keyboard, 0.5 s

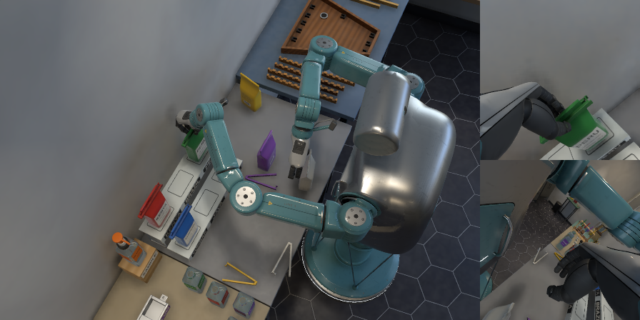R 107 1358 651, 0 100 0, -36 0 -93, 28, tips 15 25 124, 21 68 125, 4 68 125. L -250 1346 803, 0 100 0, 90 0 -44, 12, tips 15 -32 125, 20 -59 126, 4 -60 125. Base. Camera 1641, -6 89 45, 100 6 0

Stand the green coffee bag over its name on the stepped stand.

L> r4 z12 thumb 0 9 0 index 0 -10 0 middle 0 -9 0
